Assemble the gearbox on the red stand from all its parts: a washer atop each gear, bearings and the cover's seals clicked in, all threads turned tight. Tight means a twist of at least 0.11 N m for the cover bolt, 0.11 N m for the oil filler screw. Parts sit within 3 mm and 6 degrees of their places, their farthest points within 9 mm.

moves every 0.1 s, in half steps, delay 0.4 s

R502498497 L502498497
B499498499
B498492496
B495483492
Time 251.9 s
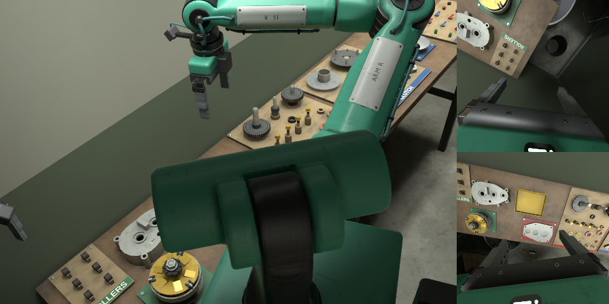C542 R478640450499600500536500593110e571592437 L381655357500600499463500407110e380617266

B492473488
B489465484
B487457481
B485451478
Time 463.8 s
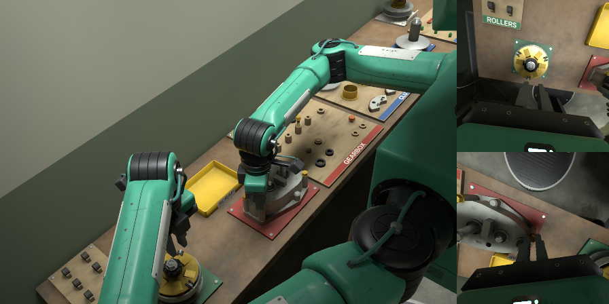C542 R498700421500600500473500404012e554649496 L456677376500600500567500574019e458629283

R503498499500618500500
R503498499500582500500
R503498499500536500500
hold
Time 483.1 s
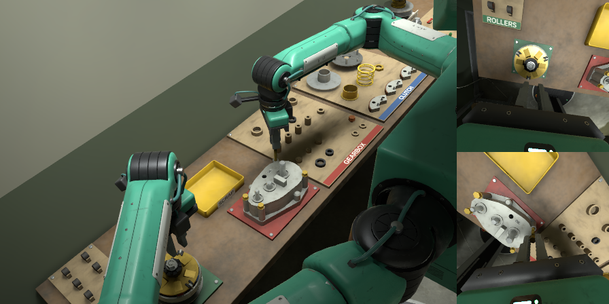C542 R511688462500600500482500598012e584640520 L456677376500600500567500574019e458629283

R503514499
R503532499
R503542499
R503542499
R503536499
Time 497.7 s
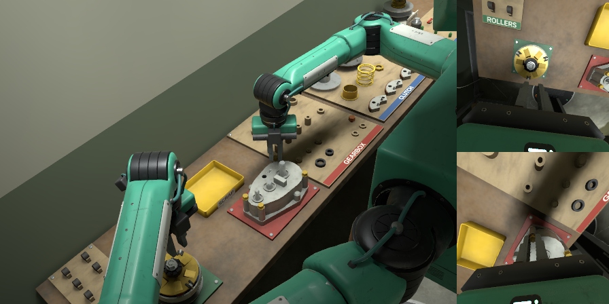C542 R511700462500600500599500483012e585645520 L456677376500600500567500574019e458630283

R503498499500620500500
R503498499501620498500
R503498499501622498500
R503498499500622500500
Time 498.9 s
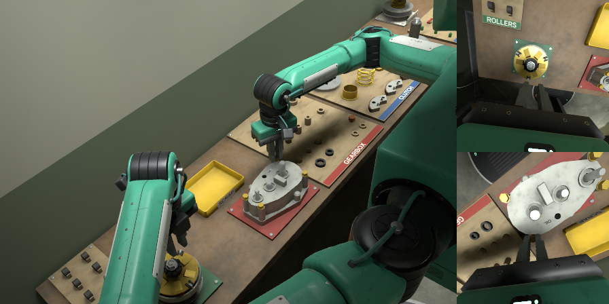C542 R511700462500600500406500465012e585655518 L456677376500600500567500574019e458630283

hold
hold
R503498499500500500510
R503498499500500500507
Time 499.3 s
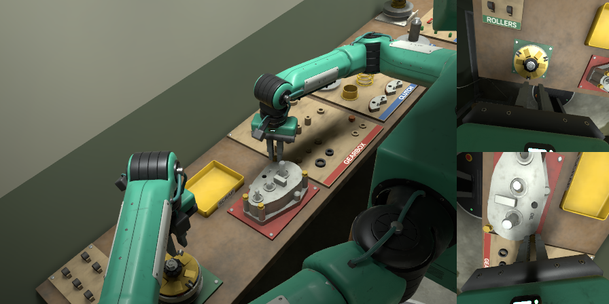C542 R511700462499600500406499533012e586659517 L456677376500600500567500574019e458630283

R503498499500496500500
R502498501500460500500
R502498501500414500500
R502498501500386500500
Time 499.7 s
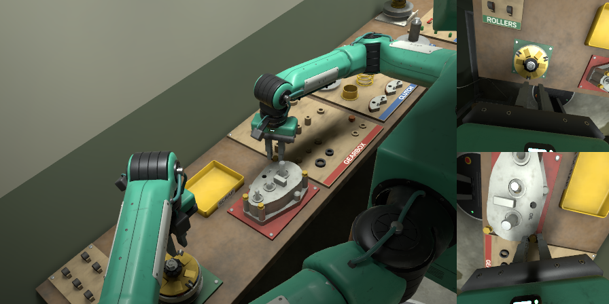C542 R511700462499600500406499534022e586659517 L456677376500600500567500574019e458630283

R503498499500380500500
R504498501500378500500
R504498501499378502500
R502498501499378502500
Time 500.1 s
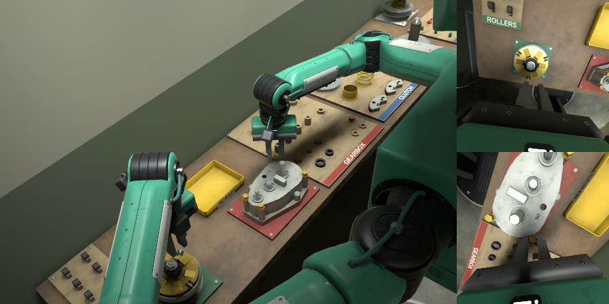C542 R511700462500600500401500484019e585657517 L456677376500600500567500574019e458630283

R503498499500378500500
R503498499500378500500
R503498499499378502500
R503500499499380502500
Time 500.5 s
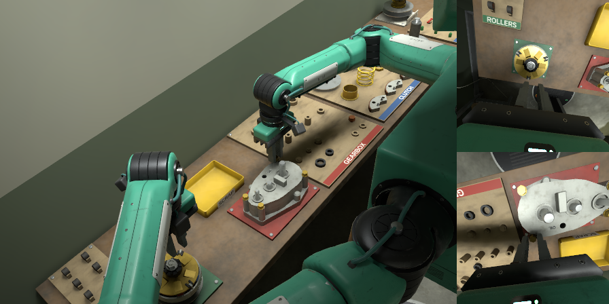C542 R511700462500600500440500420019e585654518 L456677376500600500567500574019e458630283

R503498499499378502500
R503498499500378500500e498478503
R502498501500378500500
R503498499500378500500
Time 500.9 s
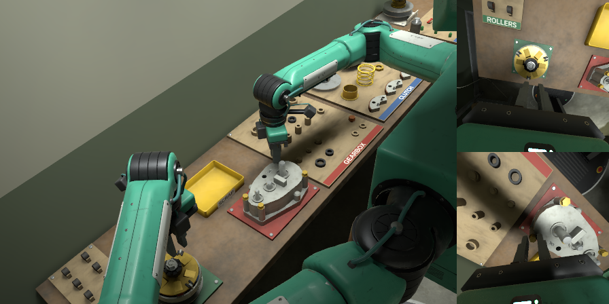C542 R511700462500600500522500402019e585650519 L456677376500600500567500574019e458630283

R504498501499380502500
R503498499499378502500
R502498501500378500500
R502498501500378500500
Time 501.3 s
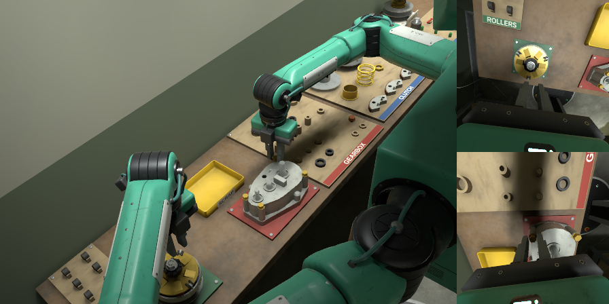C542 R511700462500600500589500454019e585646519 L456677376500600500567500574019e458629283

R503498499500378500500
R504498501500378500500
R503498499500378500500
R503500499500378500500
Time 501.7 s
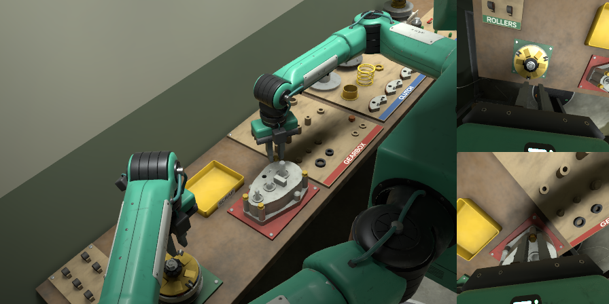C542 R511700462500600500592500539019e585644520 L456677376500600500567500574019e458629283

R503500499499382502481
R502498501499418502500
R502498501500464500500
hold
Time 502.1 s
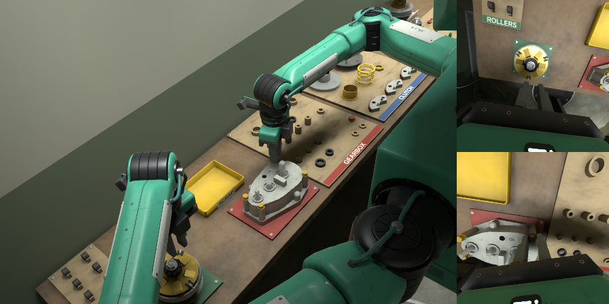C542 R511700462500600500529500596019e584642520 L456677376500600500567500574019e458629283

R503498499500502500500
R503498499500540500500
R503498499500586500500e498502499
R503498499500614500500
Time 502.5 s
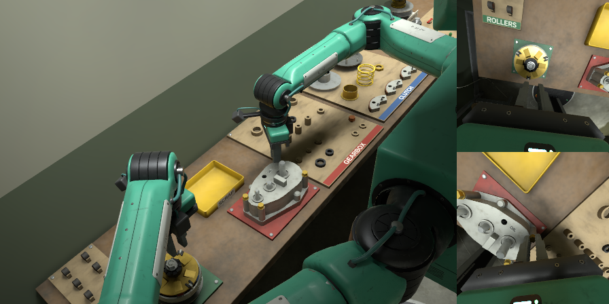C542 R511700462500600500482500598012e585641520 L456677376500600500567500574019e458629283

R502498501500620500500
R502498501500622500500
R502498501500622500500
R502498501500622500500
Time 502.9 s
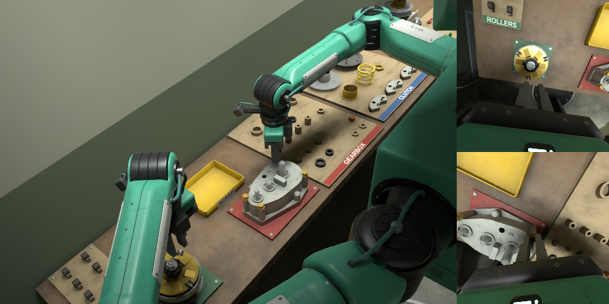C542 R511700462500600500521500598012e584641520 L456677376500600500567500574019e458629283

R502498501500622500500
R502498501500622500500
R502498501501622498500
R503498502501622498500e498506499
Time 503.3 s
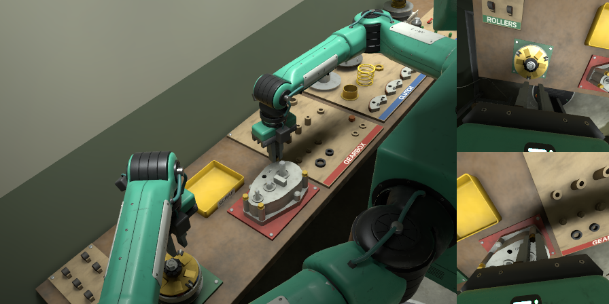C542 R511700462500600500588500547012e585644520 L456677375500600500567500574019e458629283

R503498502500622500500
R504498501500622500500
R504498501500622500500
R504498501501622498500
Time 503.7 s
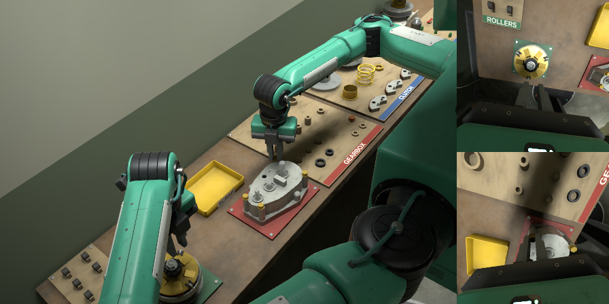C542 R511700462500600500593500463012e585647519 L456677375500600500567500574019e458629283

R503498499501622498500
R503498499501622498500
R503498499500622500500
R503498499500622500500
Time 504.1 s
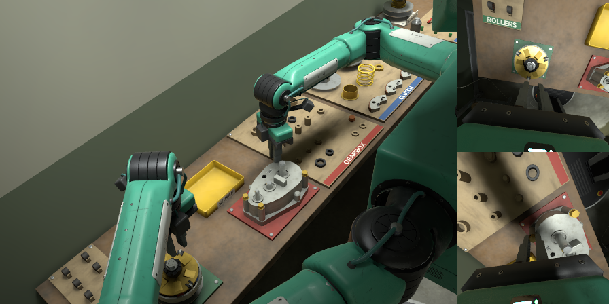C542 R511700462499600500520500402012e585650519 L456677376500600500567500574019e458630283

R503498499500622500500
R503498499500622500500
R503498499501622498500
R503498499501622498500
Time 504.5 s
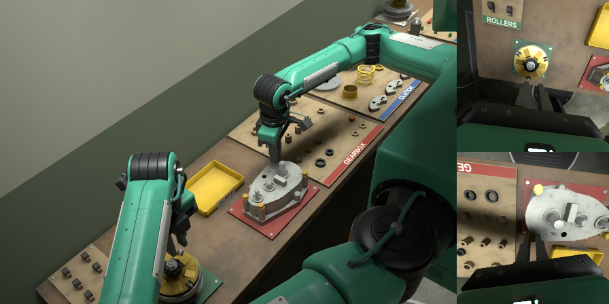C542 R511700462500600500447500415012e585652519 L456677376500600500567500574019e458630283

R503498499500618500500
R503498499500582500500
R503496499500536500500
hold
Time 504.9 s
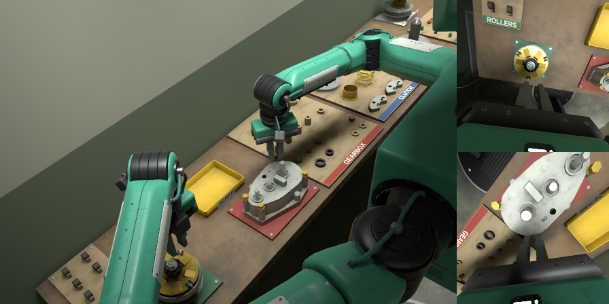C542 R511700462500600500401500486012e586657518 L456677376500600500567500574019e458630283

hold
hold
hold
hold
